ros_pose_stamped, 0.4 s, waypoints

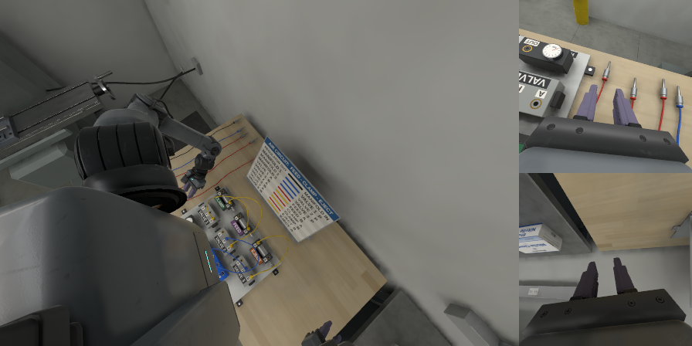R 299 -276 216, 68 1 -73, -18 97 -16, 31. L -57 412 60, -68 -26 -68, -36 93 0, 31. Base. Head 68 69. Camera 181 52 964, 14 34 -93, 93 -37 0
right_pose: {position: {x: 0.2992, y: -0.2764, z: 0.2157}, orientation: {x: -0.113, y: 0.923, z: -0.040, w: 0.365}}
right_gripper: {position: 0.0306}
left_pose: {position: {x: -0.0568, y: 0.4117, z: 0.0604}, orientation: {x: 0.165, y: -0.902, z: 0.074, w: 0.391}}
left_gripper: {position: 0.0312}
base: {forward: 0.0000, left: 0.0000, turn_left: 0.000}
head: {pan: 1.186, tilt: 1.201}

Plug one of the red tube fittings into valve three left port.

left_pose: {position: {x: -0.1024, y: 0.3906, z: 0.0282}, orientation: {x: 0.135, y: -0.877, z: 0.070, w: 0.455}}
base: {forward: -0.0002, left: 0.0000, turn_left: 0.000}
head: {pan: 1.185, tilt: 1.201}
